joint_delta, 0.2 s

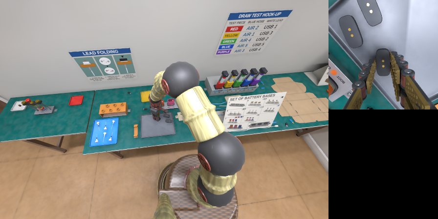R joints -28 24 38 91 0 27 -36, 505 255 30, 0 0 -100, -90 43 0, 27. Torso joints 255. Base. Camera 45 196 930, 51 0 -86, 1 -100 0

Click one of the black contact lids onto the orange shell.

R500484495509500513498493 B500500500
